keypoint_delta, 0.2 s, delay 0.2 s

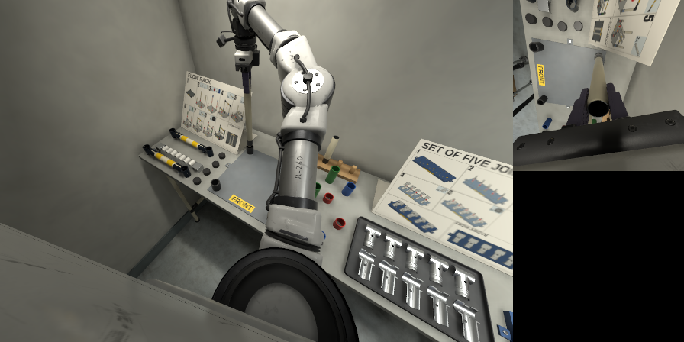R -33 288 637, 1 100 0, 16 0 99, 27. Base. Camera 621, 0 77 64, 100 0 0

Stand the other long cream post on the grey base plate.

R501508499501500511497500488
